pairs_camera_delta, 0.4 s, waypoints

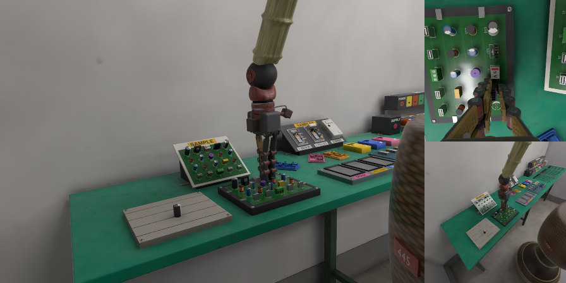R 154 91 854, 7 98 20, -44 -15 88, 11. Base. Camera 1111, -7 -98 -20

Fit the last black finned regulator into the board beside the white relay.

position x=+1 y=+2 z=+1 rotation rx=-0.1 ry=+0.0 rz=-0.1 grip=+15 | base forward=+0 left=+0 turn_left=+0.0
